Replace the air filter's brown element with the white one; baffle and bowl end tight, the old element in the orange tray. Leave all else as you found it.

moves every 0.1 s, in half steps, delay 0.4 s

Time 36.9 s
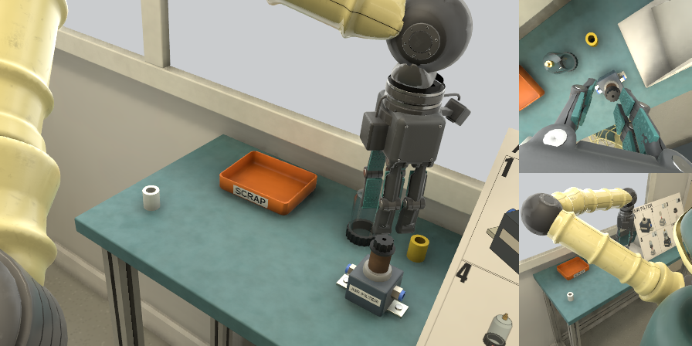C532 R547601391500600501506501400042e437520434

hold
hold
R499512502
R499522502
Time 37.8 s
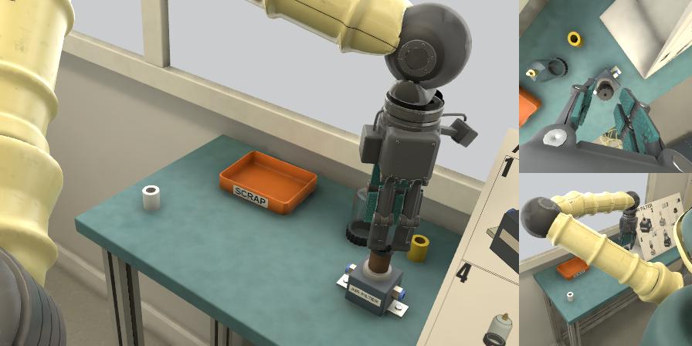C532 R547604389500600500493500400042e438523436

hold
R498500499500500500460
R498500501500500500460
R499498502500500500460
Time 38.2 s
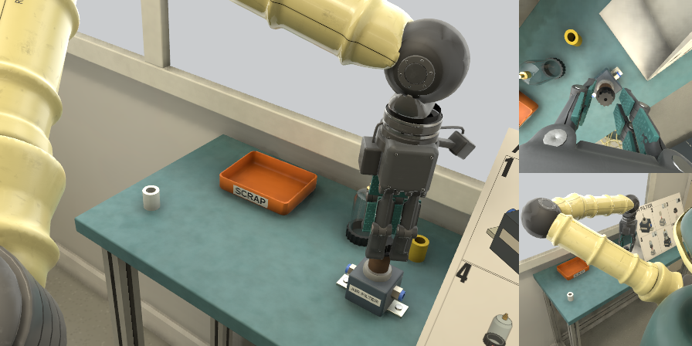C532 R547608389500600500493500400042e440524437

R500498500500500500474
hold
hold
hold
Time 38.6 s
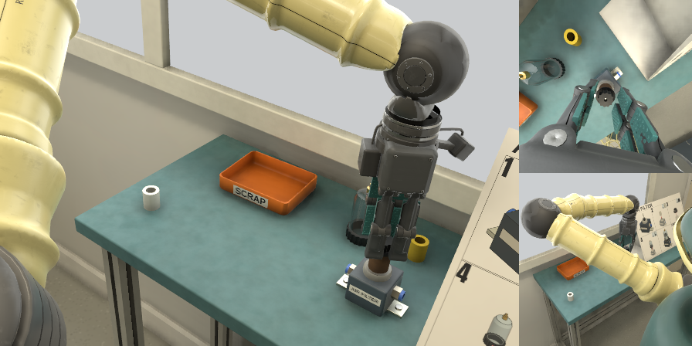C532 R547608389500600500493500400026e440524437

hold
R500498500502490499500
R500498500502472501500e502486492
R500498500500436500500
R500498500502406501500e501442467
R500498500502392501500
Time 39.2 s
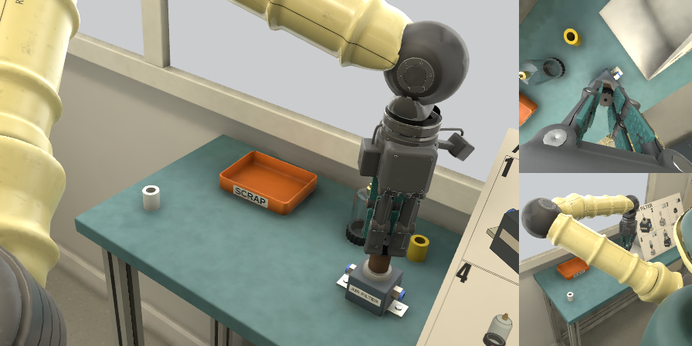C532 R547608389500600500494500400020e440524437

R500498500502390501500e508428452
R500498500502390501500
R500498500501390502500e515424442
R500498500501390502500
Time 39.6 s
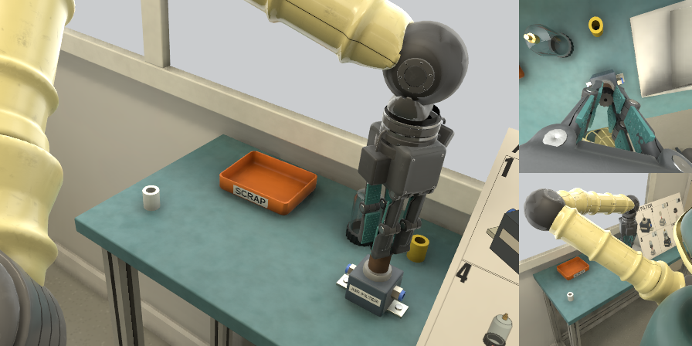C532 R547608389500600499546499411020e440517433

R500498500501390502500e522426433
R500496500501390502500
R498496499501390502500
R498496499501392502500e534428418
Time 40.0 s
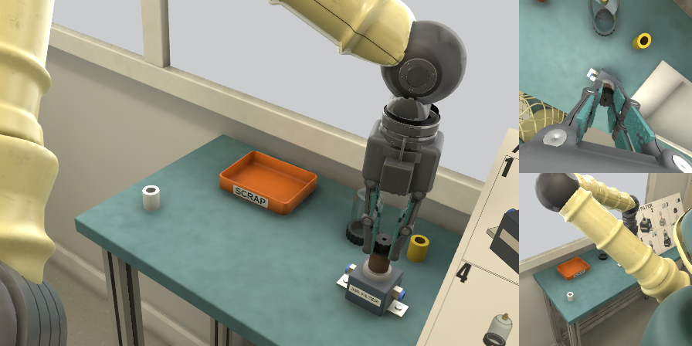C532 R547608389501600499597499475020e442502422

R498496499501392502500
R498496499501390502500
R498496499501390504500e545442403
R498496499501390504500
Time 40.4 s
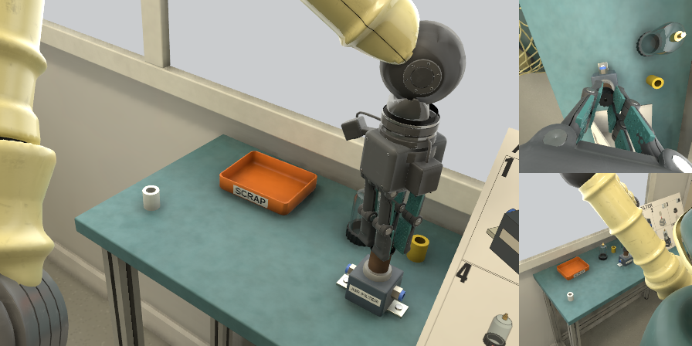C532 R547608389501600499584500555020e447486407

R498496499501400502514
hold
R498496499502506501500
R498498501500558500500
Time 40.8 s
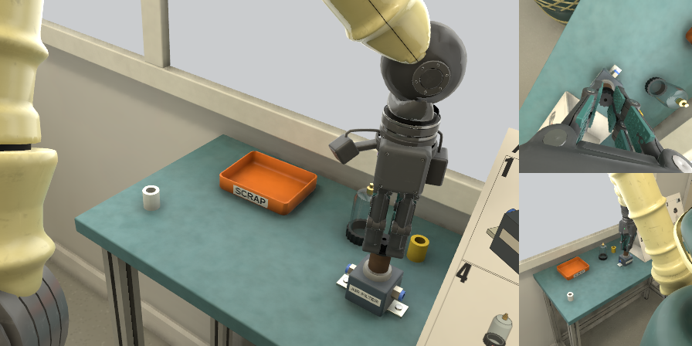C532 R547608389500600499516500599020e455472388

R498500501500594500500e457544592
R500500500500608500500
R500502500500610500500
R500502500500610500500
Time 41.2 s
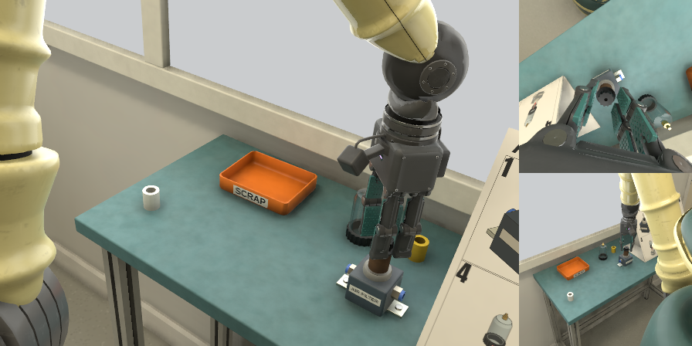C532 R547608388500600500493500600034e461467376

R500500500500608500500e465570590
R500500500500608500500
R499500502500608500500
R498500499500610500500e477576570
